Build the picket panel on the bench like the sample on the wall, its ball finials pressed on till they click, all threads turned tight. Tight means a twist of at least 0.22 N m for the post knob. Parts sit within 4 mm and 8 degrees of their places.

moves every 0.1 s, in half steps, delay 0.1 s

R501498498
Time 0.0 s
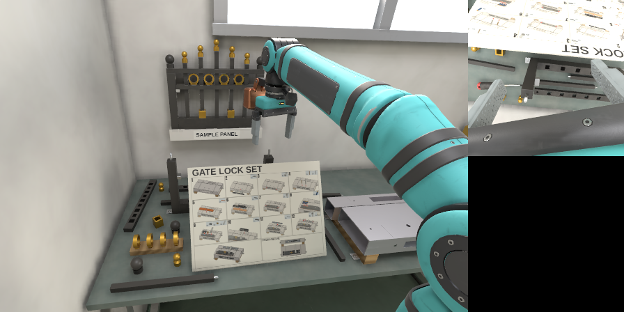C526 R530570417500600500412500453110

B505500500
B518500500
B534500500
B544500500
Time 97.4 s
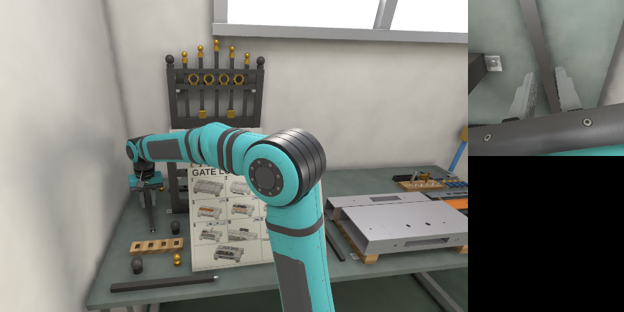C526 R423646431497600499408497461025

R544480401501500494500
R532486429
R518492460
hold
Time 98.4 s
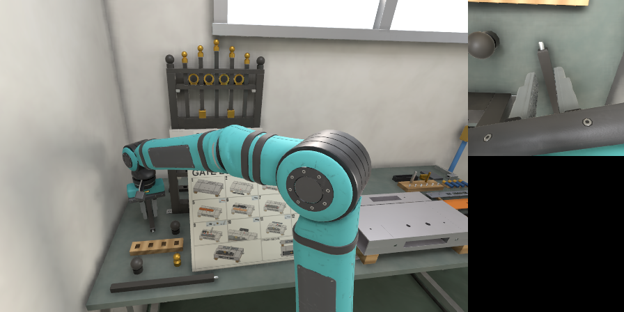C526 R431642413500600500408500461022

R504564497500498500500
R502558496
R502540496
R501526498
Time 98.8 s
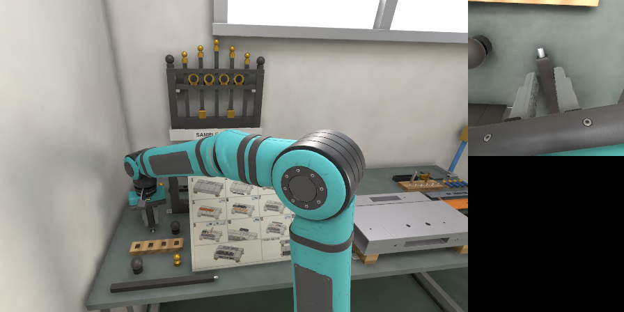C526 R431651413500600500408500461022

R503512499
hold
hold
R503498499500500500497
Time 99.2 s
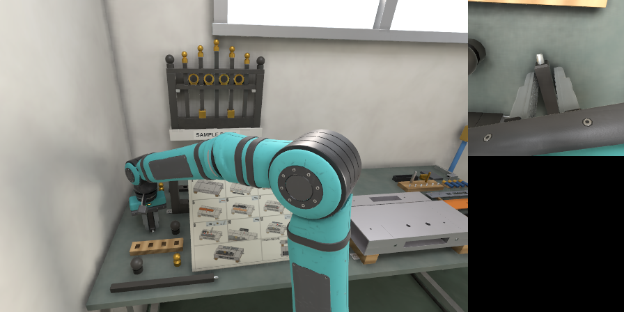C526 R431654413500600500408500461022

hold
R503498499500500500497
hold
R503498499500500500497
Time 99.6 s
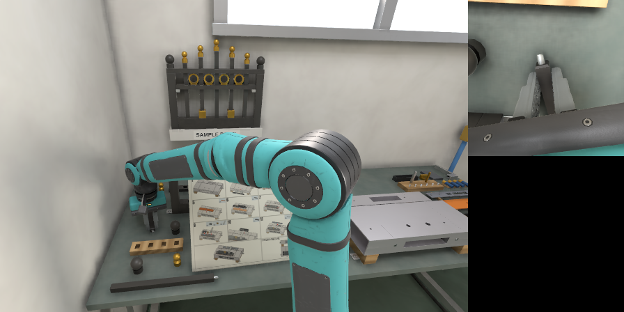C526 R431655412500600500408500461016

hold
R502492501
R501472503502500501496
R499444506504500502509
R495408513516500508500
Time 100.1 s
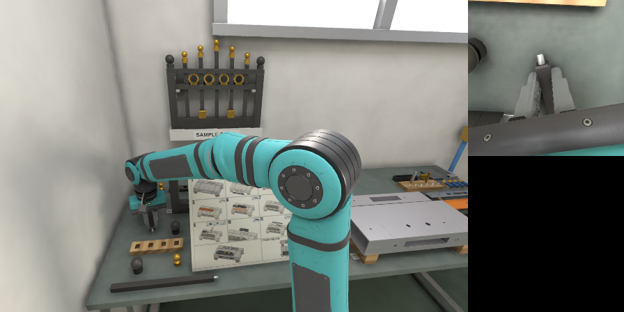C526 R431653413500600500408500461016

R493382523529500513500
R486366536540500518500
R483364547545500518500
R476370560546500519500
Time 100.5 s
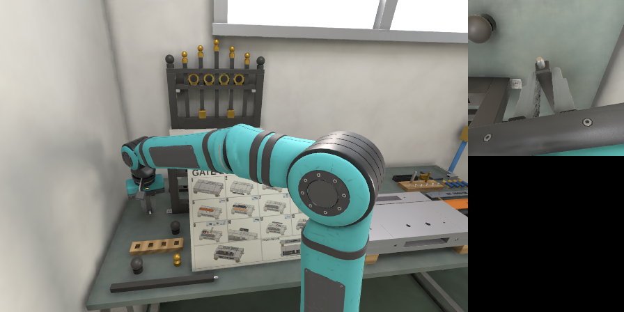C526 R429635417493599515408500461016

R474382565545500518500
R475400562538500517500
R480422553531500514500
R486452536520500510500
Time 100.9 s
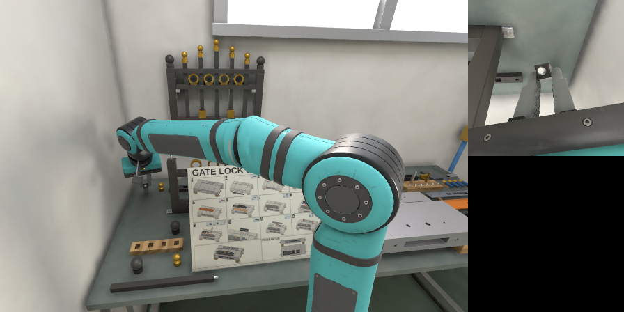C526 R425617427484591537408500461016

hold
R499490506
hold
hold
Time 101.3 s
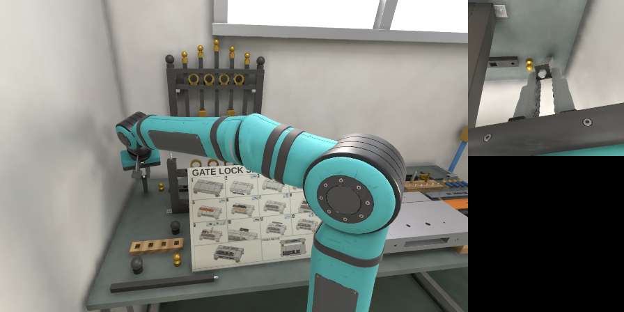C526 R423613430481588543408500461016

hold
R503496499500500500490
R505494498500502500500
R512476499495508504500
R522452500489518508500
R539420502482530513500
R555398503478542516500
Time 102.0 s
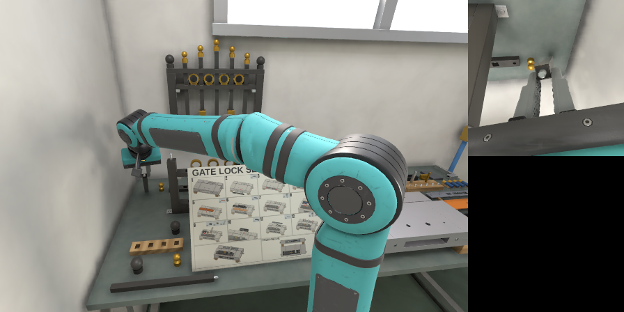C526 R424610430481589542407497464015

R563384505477550519500
R565380509475554519500
R563382512476556517500
R563386514476556517500
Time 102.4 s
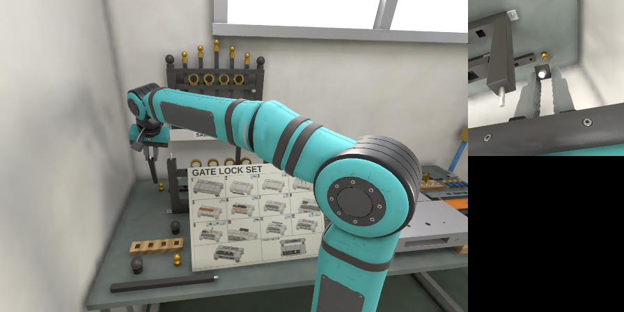C526 R433593431482592534402485490015

R560390515478556516500
R560392515478556518500
R558396514478556518500
R558398514475556519500
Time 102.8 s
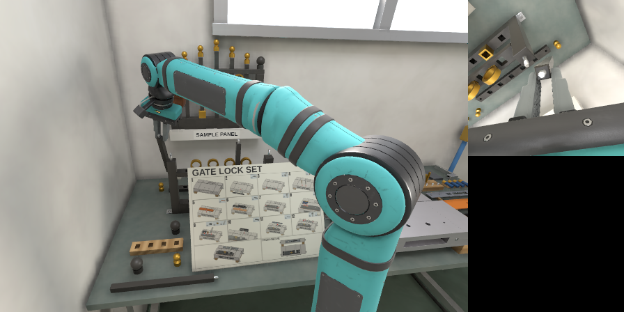C526 R443575434483595527406476523015

R554400512475554519500
R554402512473554518500
R551408510473552518500
R550414508470552519500
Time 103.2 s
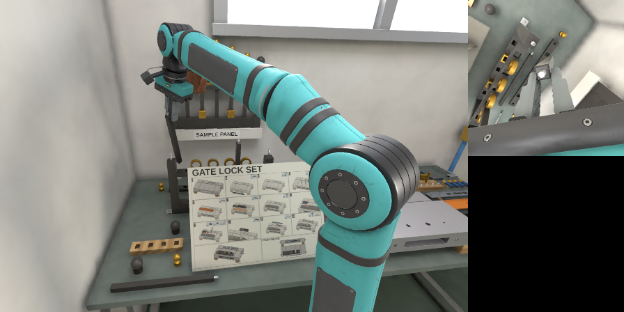C526 R451559436480596519421473555015

R544422507471552517500
R540430505469554516500
R532442503469554513500
R529452501467554512500
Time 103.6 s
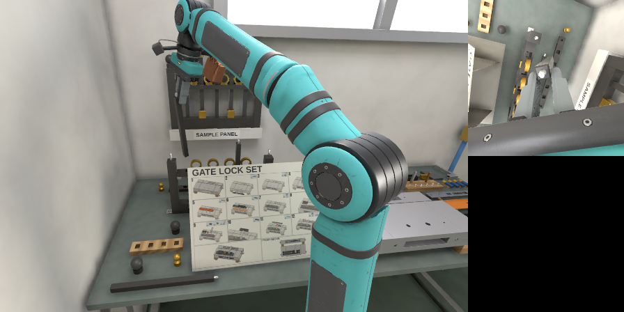C526 R459546437475596510444477579015

R522464500469552509500
R516474499470548507500
R510486498475542505500
R506492496479532503500
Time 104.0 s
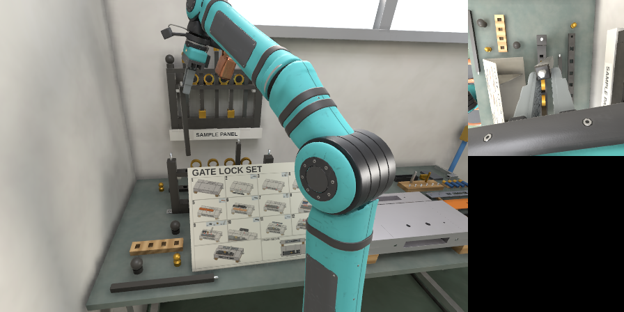C526 R463540438471596501471491595015

R505496496486520502500
R501496498493510501500
hold
hold
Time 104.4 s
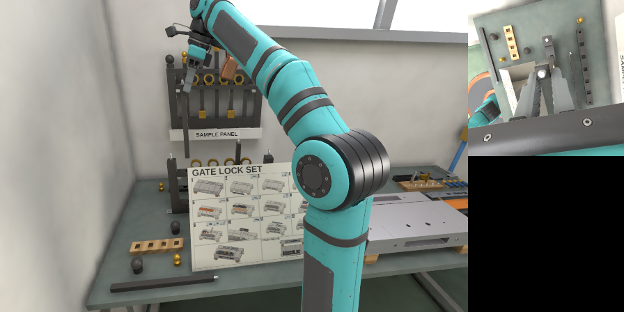C526 R463539438469595496486500599015

hold
R502516496
R500536496
R500552496
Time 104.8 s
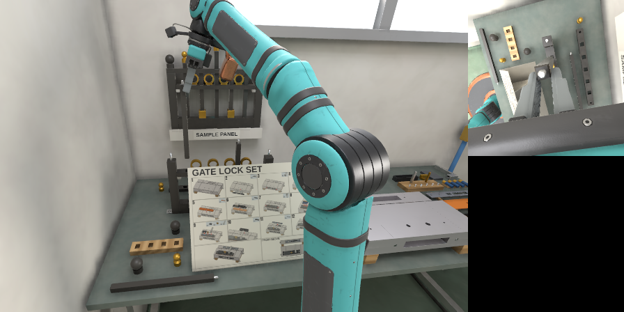C526 R463540438469595496486500599015

R502556496
R501552498
R503548499
R501544498
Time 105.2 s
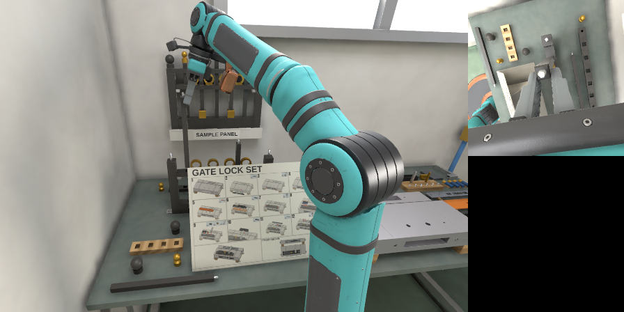C526 R463550438469595496486500599015

R504542497
R504546497
R503552499
R502556501
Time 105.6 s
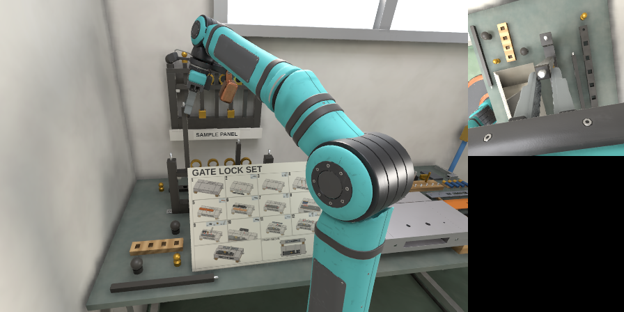C526 R463557438469595496486500599015

R501558498
R501558498
R502558496
R502558496
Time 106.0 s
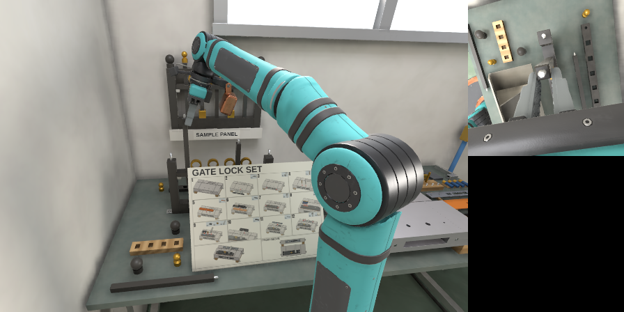C526 R463567438469595496486500599015

R501558498
R501558498
R501558498
R503556499
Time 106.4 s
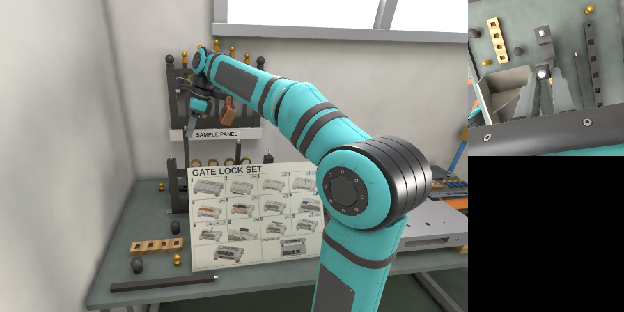C526 R463577438469595496486500599015

R503552499
R503546499
R501540498
R502542496
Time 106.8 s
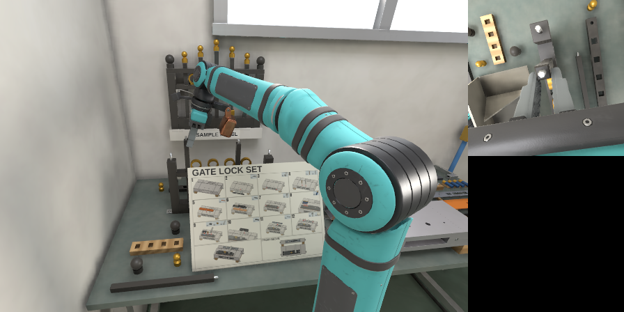C526 R463586438469595496486500599015

R501544498
R501542498
R501534498
R501522498
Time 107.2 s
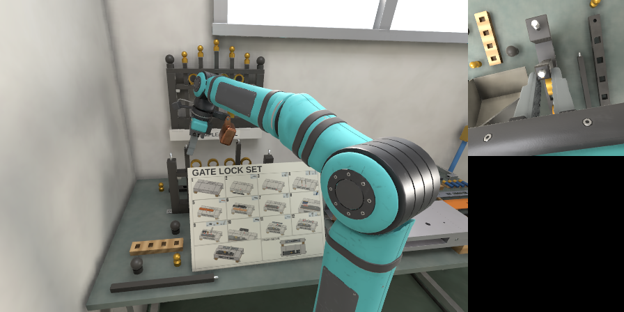C526 R463593438469595496486500599015

hold
hold
hold
R501500498501500498510
hold
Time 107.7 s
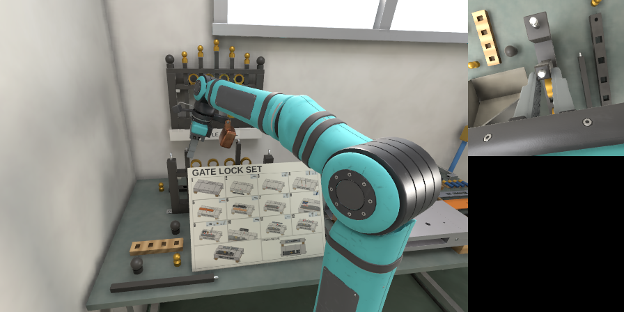C526 R463595438469595496486500599015

hold
hold
R507484499
R513460500
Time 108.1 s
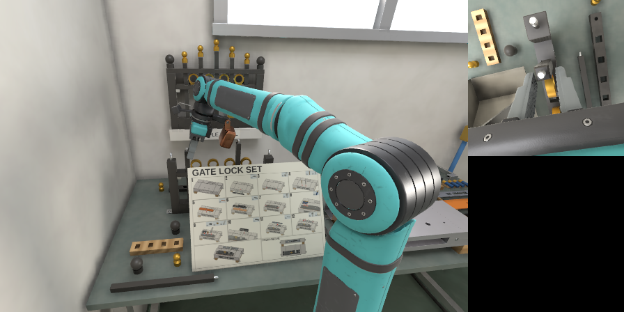C526 R463595438469595496486500599025

R521440504
R524434510499500497500
R520454526500500491500
R512488551500500478500
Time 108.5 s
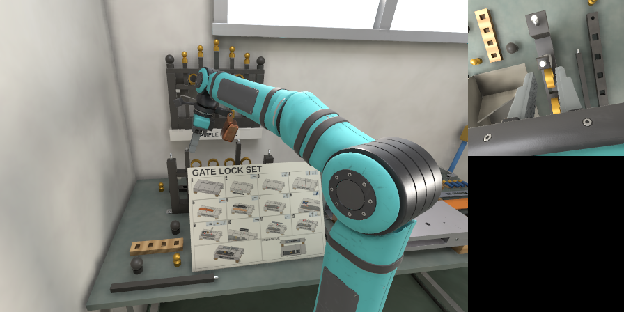C526 R465588438470595496486499599025

R508534572502500470500
R508578581504498466500
R511612575505498469500
R513632563506498474500
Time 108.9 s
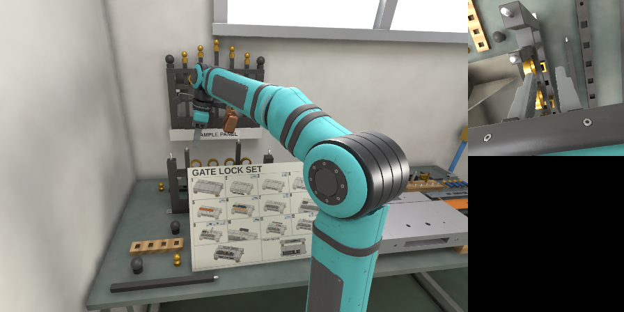C526 R467591448483598497486501599025

R514646552506498480497
R512654542505498485500
R510654532504498488500
R507652522
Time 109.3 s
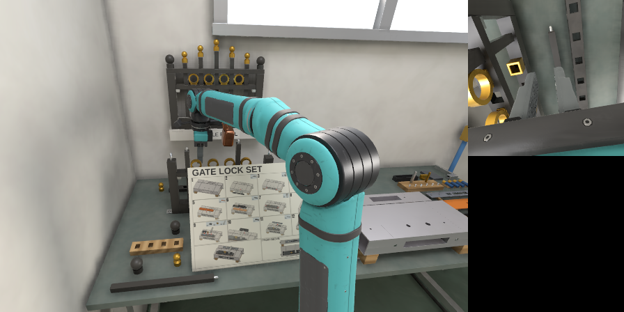C526 R469614458496600499485500599022

R504636513503500495500
R504612506
R504578502
hold
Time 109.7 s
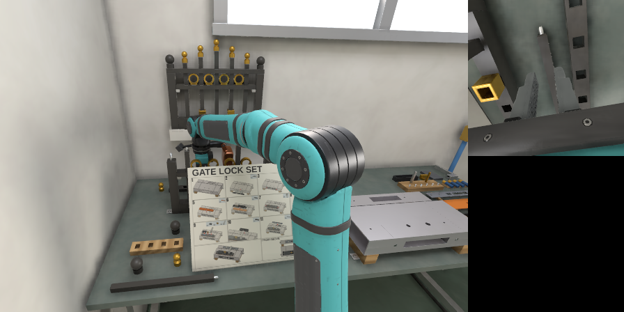C526 R470637461500600500484500599022

R503516499
hold
hold
hold
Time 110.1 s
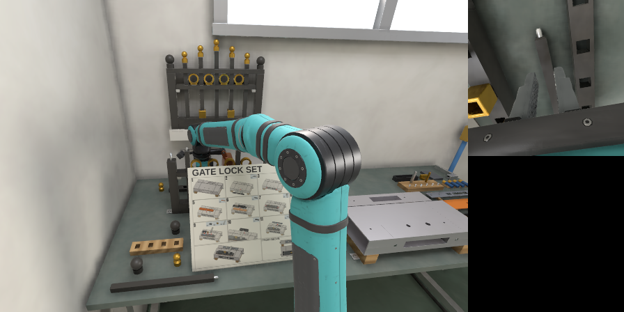C526 R470643461500600501484499599022

R500524500
R500550500
R498564499
R499558497
R501540498
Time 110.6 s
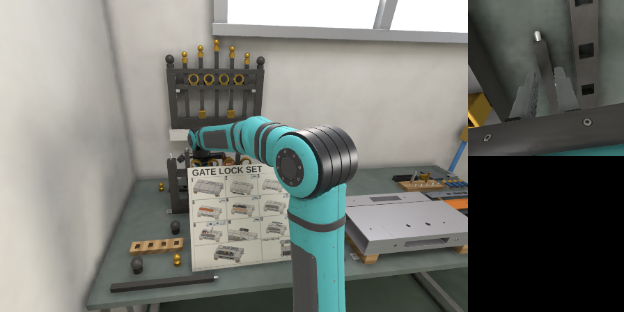C526 R470649462500600501484499599022

R501526498
R501514498
hold
R501500498
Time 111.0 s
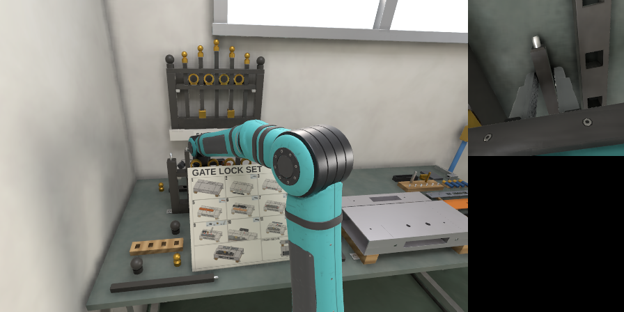C526 R470655462500600501484499599022

R500498500500500500497
hold
R500498500500500500497
hold
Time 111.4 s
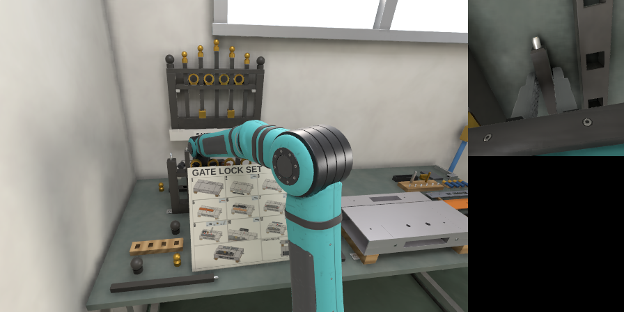C526 R470655462500600501484499599019

R501498498500500500497
hold
R503494499
R503476499500500500496
R505452498501500498509
R512420499501500489500
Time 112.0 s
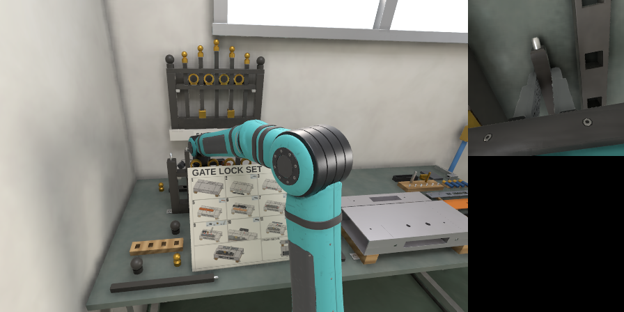C526 R470654462500600500484500599016

R520398501505500478500
R529382504505500469500
R538376504506500462500
R548374507507500461500
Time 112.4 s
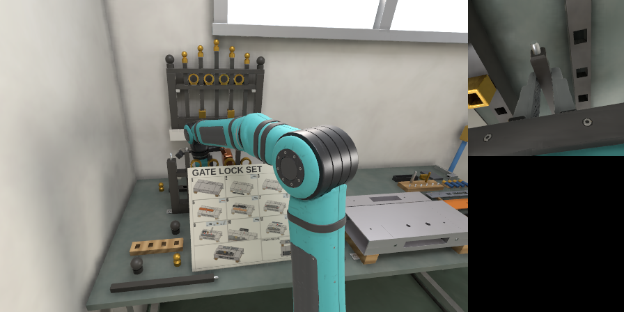C526 R473638462511599502484499599016

R557378507506500458500
R565384509507500459500
R570394509507500461500
R565412509506500467500
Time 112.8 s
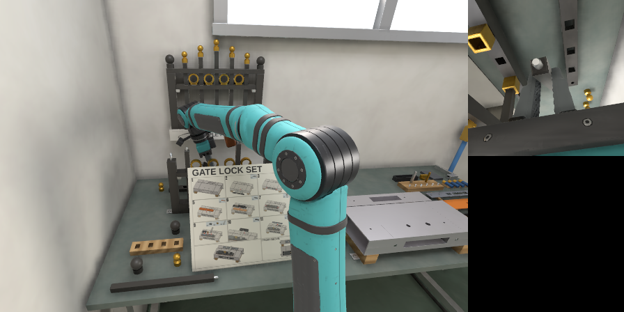C526 R482619464533594506484500599016

R555432508505500473500
R538460506502500483500
hold
hold
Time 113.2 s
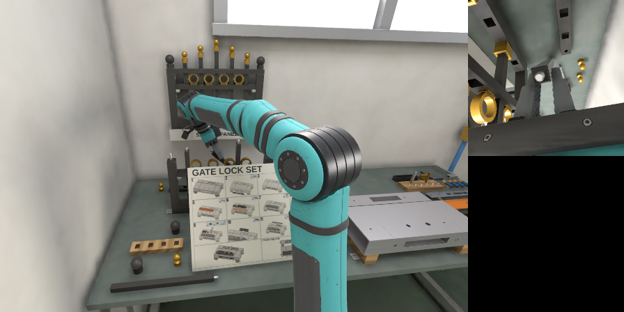C526 R490608465546589508484500599016

hold
hold
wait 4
R501498498500500500490
R501494498
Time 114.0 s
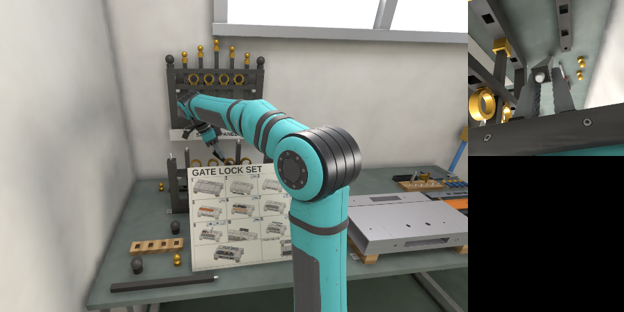C526 R491608465546588508484500599016

R499470497500500509500
R498438495497498519500
R498396490495490531500
R501364485494482538500
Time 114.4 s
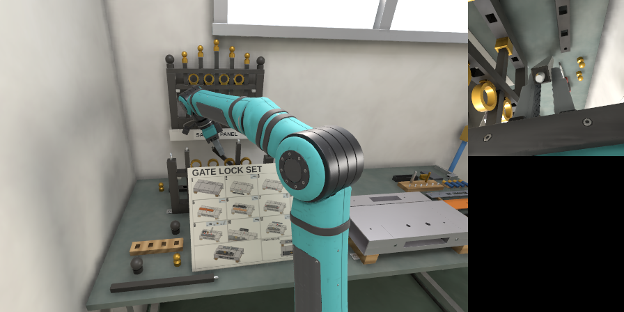C526 R490603465541591507484500599016

R502344479494476542500
R505334473496476543500
R502332470498486548500
R499330466499496551500
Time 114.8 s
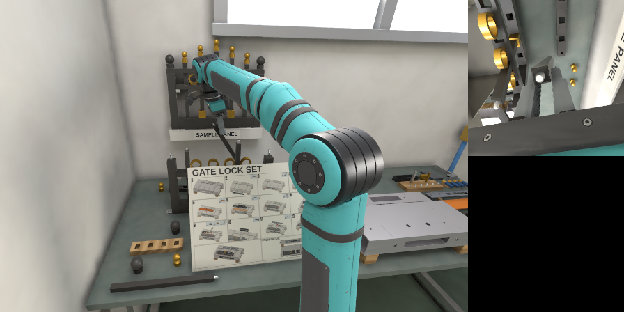C526 R490579462518598507472498596016

R498330461496508556500
R496332455492514556500
R502340443487518552500
R509354430483518543500
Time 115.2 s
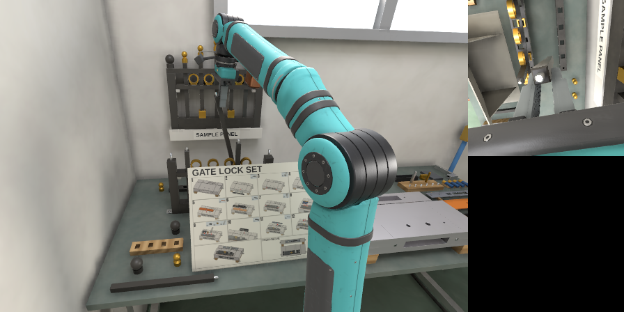C526 R490552456487599505477492597016

R515390422483514529500
R518426424484510519500
R515462445
hold
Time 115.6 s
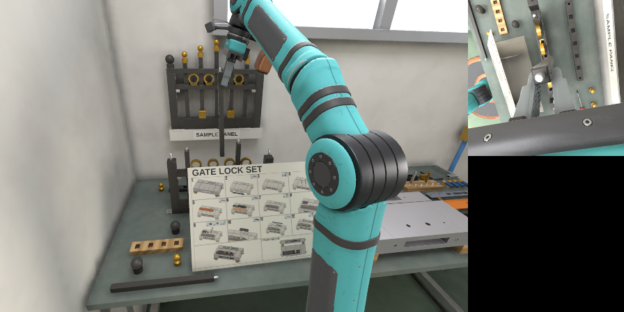C526 R492534444471596498486498599016

R502494487497500501500
R500498496
hold
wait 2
R502518496499500502500
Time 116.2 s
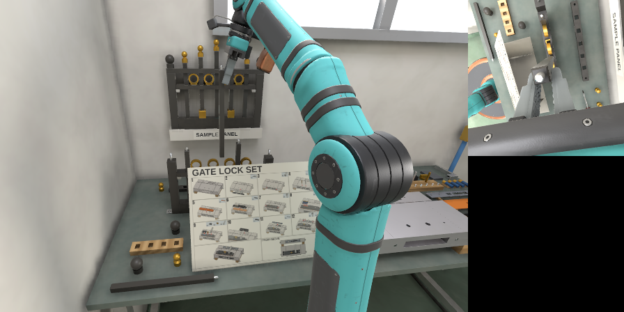C526 R493533442470595496486500599016

R502536496
R502552496
R502556496
R499552497
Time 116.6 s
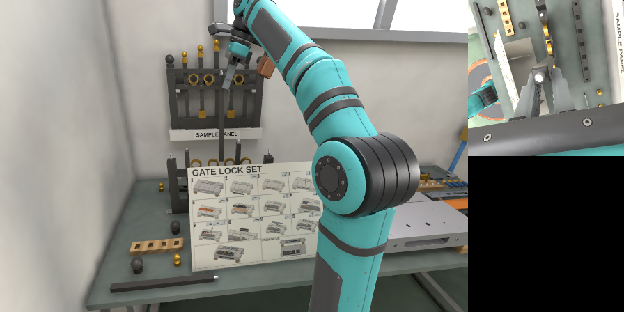C526 R493538442469595496486500599016

R499546497
R499542497
R501542498
R501548498
